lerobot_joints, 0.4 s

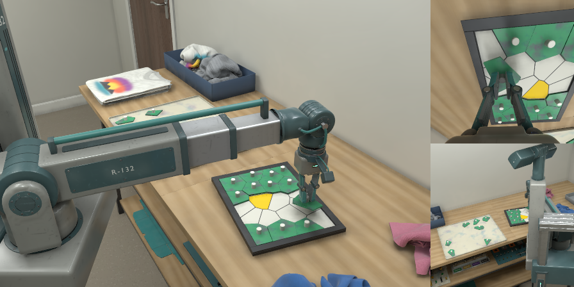R joints -18 91 90 90 0 -92 92, 656 204 66, -1 0 -100, -96 -28 1, 12. Torso joints 588. Base. Camera 452 -683 743, -3 87 -50, 100 2 -3
{"j1.pos": -18.5, "j2.pos": 91.4, "j3.pos": 90.3, "j4.pos": 90.3, "j5.pos": 0.3, "j6.pos": -91.7, "j7.pos": 92.3, "grip.pos": 12, "t1.pos": 588.5, "forward.pos": 0.0, "left.pos": 0.0, "turn_left.pos": 0.0}

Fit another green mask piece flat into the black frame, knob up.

{"j1.pos": -15.4, "j2.pos": 90.7, "j3.pos": 101.0, "j4.pos": 101.0, "j5.pos": 0.0, "j6.pos": -90.9, "j7.pos": 103.8, "grip.pos": 0, "t1.pos": 588.5, "forward.pos": 0.0, "left.pos": 0.1, "turn_left.pos": 0.0}
